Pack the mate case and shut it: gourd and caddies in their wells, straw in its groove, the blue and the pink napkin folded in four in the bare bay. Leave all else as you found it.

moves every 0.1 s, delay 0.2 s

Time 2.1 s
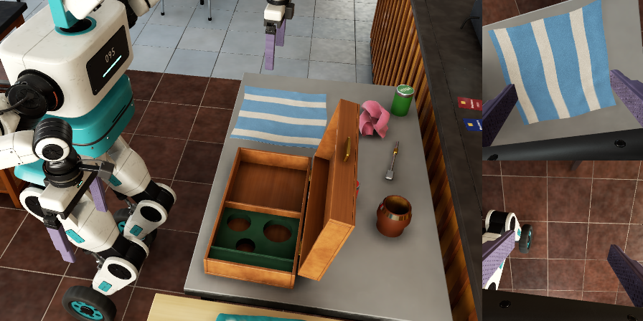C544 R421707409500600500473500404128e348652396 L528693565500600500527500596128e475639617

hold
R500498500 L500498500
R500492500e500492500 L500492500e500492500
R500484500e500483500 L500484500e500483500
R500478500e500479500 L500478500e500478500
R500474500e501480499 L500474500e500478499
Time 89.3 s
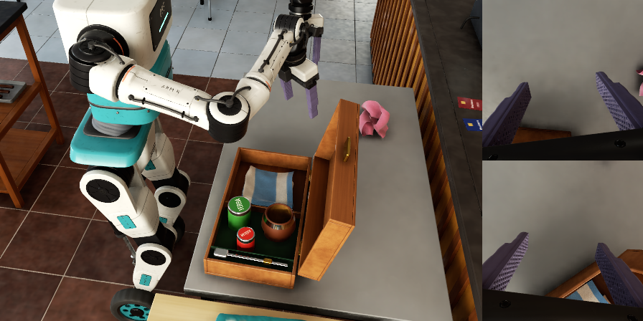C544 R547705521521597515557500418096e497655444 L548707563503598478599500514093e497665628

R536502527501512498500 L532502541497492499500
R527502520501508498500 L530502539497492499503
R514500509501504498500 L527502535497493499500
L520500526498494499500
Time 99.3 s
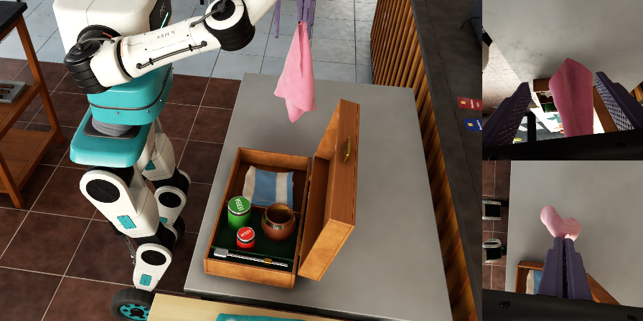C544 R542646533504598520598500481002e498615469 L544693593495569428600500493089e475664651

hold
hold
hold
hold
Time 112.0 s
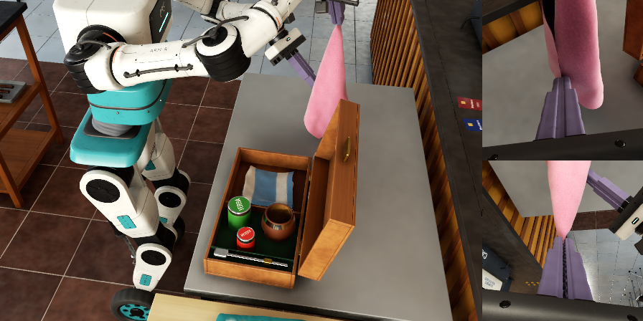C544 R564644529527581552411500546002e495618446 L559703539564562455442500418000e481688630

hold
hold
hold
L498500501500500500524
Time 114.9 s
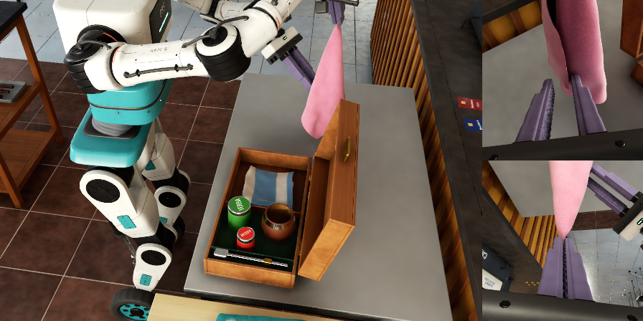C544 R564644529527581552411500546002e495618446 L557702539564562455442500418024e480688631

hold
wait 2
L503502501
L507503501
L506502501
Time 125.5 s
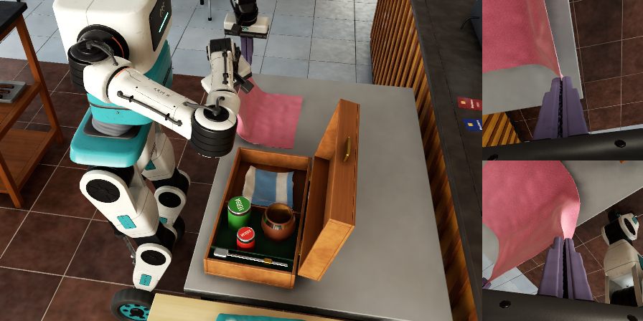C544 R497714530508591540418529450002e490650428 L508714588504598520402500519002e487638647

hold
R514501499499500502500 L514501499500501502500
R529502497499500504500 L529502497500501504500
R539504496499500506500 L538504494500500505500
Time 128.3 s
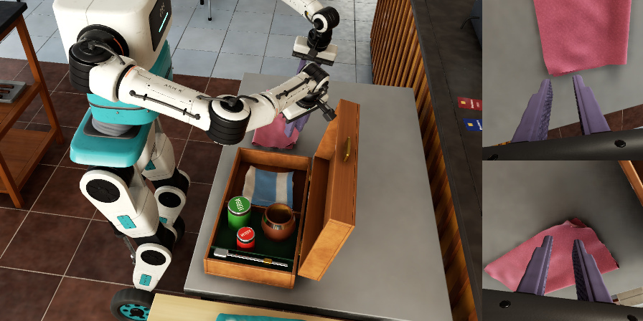C544 R541729522492594534416512447028e497656444 L554729580486597518403483516029e508647616

R486496507494490493503 L500495496499482497500
R486496507494490493500 L499495495499482496500
R487496508494491493500 L499496495498482496505e497495508
R487496508494491493500 L499496495498482497500
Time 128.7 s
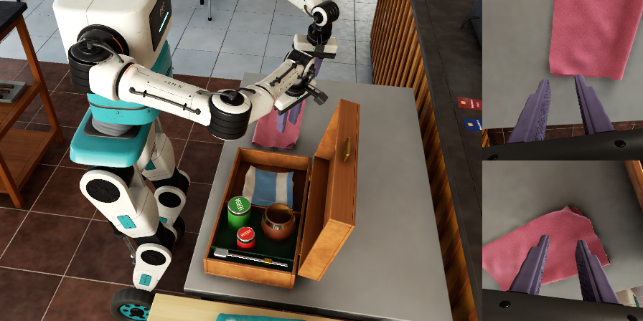C544 R536727525498597526425516436037e497653444 L554726578487598513401488491034e507646618

R486496508494491493505 L500496495499482497500
R486497508494490493500 L500497493499482496500
R486496508494490493500 L499496493499482496505
R487496508494491493500e504489512 L499496494498482496500
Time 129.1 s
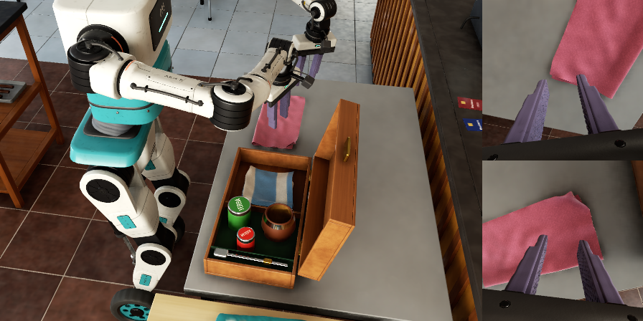C544 R530725528506598517437517424042e499649447 L554724576489599508407493464039e506644621

R488496508494491493505e504489513 L499497494498482496500
R489497509494491492500e504490516 L499498493499482497500
R490497510494491492503 L499498492499482497505
R492497510494491493500 L498498492499482496500
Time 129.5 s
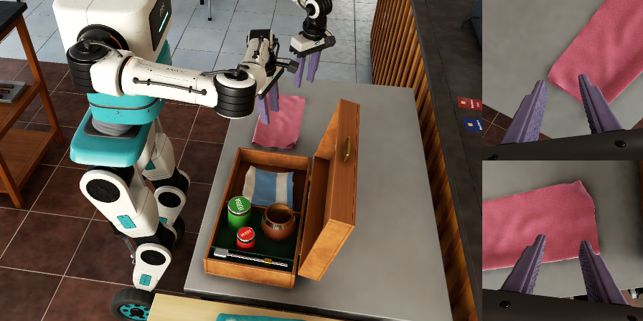C544 R524723532515598510450516415047e500645452 L553723573494600503420497440044e505644624

R494498512494491494503 L497499491498482496504
R494500517494491495500 L495499486499481498500
R495501522494493497504 L493500480500481499503
R498502526494494499500 L489502474500482500500
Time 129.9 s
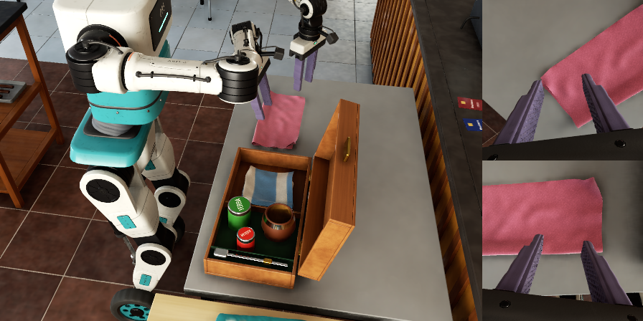C544 R521722536525597504464513407053e502641460 L552722569499600501440500420053e504644625

R502504529493494499503 L487504471500482500504
R504505531494494499500 L486505469500482500500
R505505529495494499500e495500538 L487505471499484500500
R504503518e496499523 L492503482499490500500e504499490
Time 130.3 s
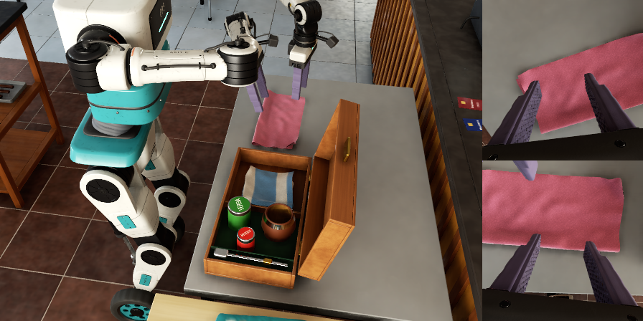C544 R520723547528596497475504403060e502642476 L548723559500600501465500406060e506644620

L497501494e502497495
hold
R500501500500500500500
L501500501500500500500
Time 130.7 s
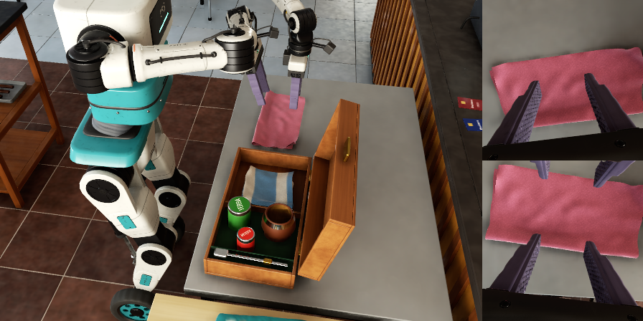C544 R521724555529596494480500402060e500642487 L545724551500600500480500402060e508645615

hold
R501502499 L500502500
R503514498 L499515499
R505528497 L499530499
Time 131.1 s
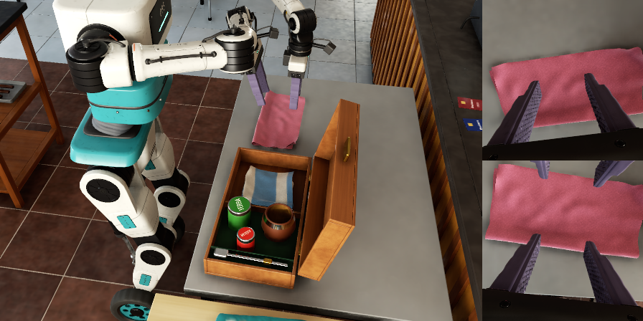C544 R521724556529596494480500402060e500642487 L545724551500600500480500402060e508645615

R505536497 L499538499
R505536497500499500500 L499538498
R503527499 L499528498
R501516500501500500485 L500516500500499499485
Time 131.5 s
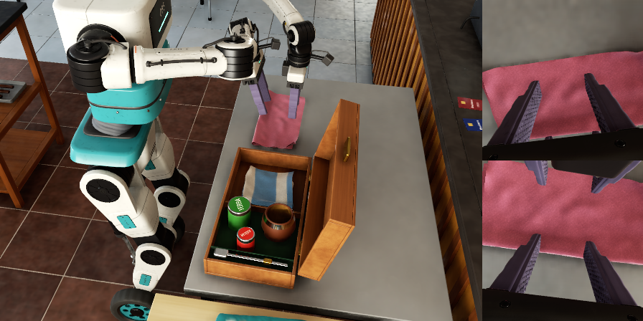C544 R523735554529596493480499402060e499648487 L544735550500600500480500402060e508650614

R500506500 L501507500500500499500
R499505499500500500490 L500504501500501500490
R500505499500500500490 L500504501500500501490
R499505499500500501490 L500504501500499501490
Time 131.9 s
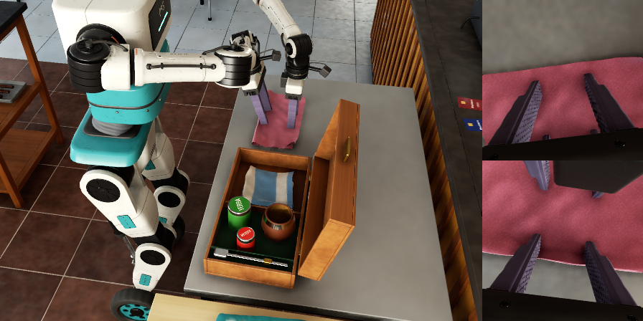C544 R524742554529595494480500402060e498653487 L544743550501600500480500402050e508654612

R499505499500500501490 L500504501500500501490
R500505500500501501490 L499504501500500500490
R499505499500500500490 L499504501500500500490
R499505499500499500490 L500504501500500501490
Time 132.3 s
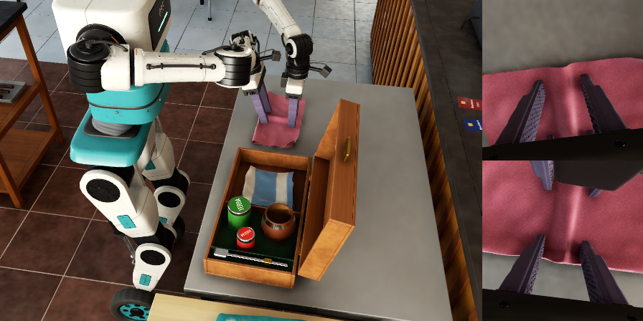C544 R524742554529595494480500402049e499653487 L544743550500600500480500402050e508654612

R499505499500500501490 L500504501501500501490
R500505500500500501490 L500504501501500501490
R500505500500500501490 L500504501500500501490
R499505499500500501490 L499504502500499500490
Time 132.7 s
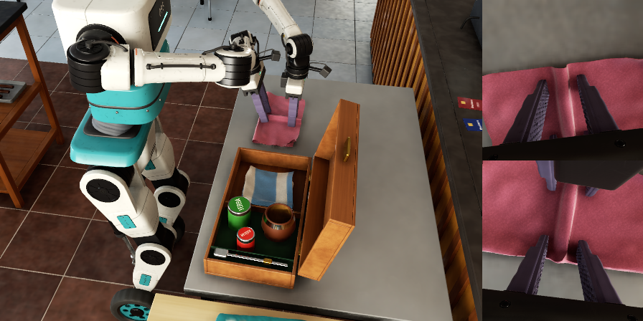C544 R524742554530595494480500402039e499653487 L544743550501600500480500402040e508654612

L499504502500499500490
R500505500500500500490 L499504501500500501490
R500505500500500500490 L500504501500500501490
R500505499500500501490 L500504501500500501491
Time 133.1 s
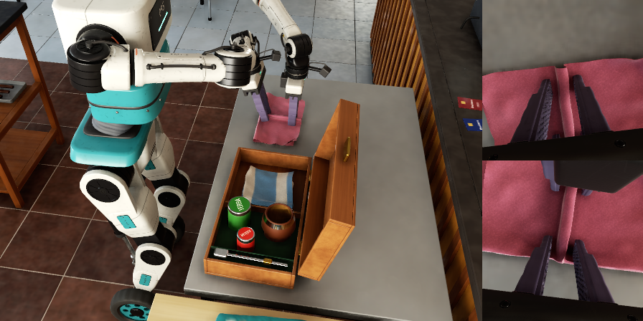C544 R524742554529595494481500402030e499653487 L544743550501600500481500402030e508654613

R500505499500500501490 L499504501501500501490
R499505500500501501490 L499504501501500501490
R499505500500500500490 L500504501500500501490
R500505500500500500490 L500504501500500500493
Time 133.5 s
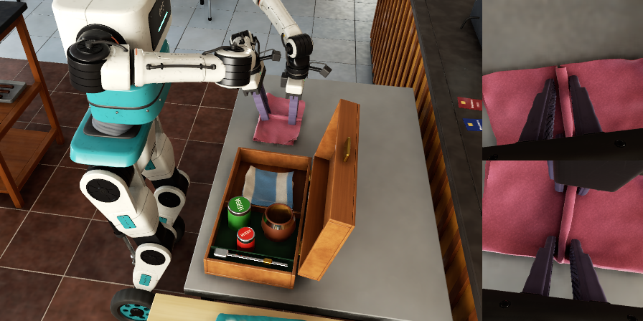C544 R524742554529595494481500402020e499653487 L544743550500600500481500402019e508654612

R500505499500500501493 L500504502500500500494
R499505500500500501494 L500504502500500501494
R499505500500500501495 L500504501500500501495
L500504501501500500495
